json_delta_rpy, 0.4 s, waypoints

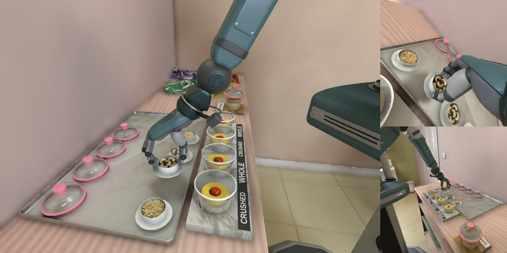R 196 536 65, 0 0 -100, 27 96 0, 48, tips 15 14 125, 21 77 125, 4 76 125. Base. Camera -215 596 375, 85 -25 -46, -30 -95 -2

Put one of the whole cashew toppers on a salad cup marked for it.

{"arm": {"position": {"x": 3.1, "y": -4.1, "z": 21.1}, "rotation": {"roll": 0.0, "pitch": 0.0, "yaw": -0.5}, "grip": 0.34, "thumb": {"thumb_x": 0.8, "thumb_y": 10.9, "thumb_z": -1.1}, "index": {"index_x": -0.5, "index_y": -7.8, "index_z": -1.0}, "middle": {"middle_x": 0.2, "middle_y": -3.5, "middle_z": -0.6}}}
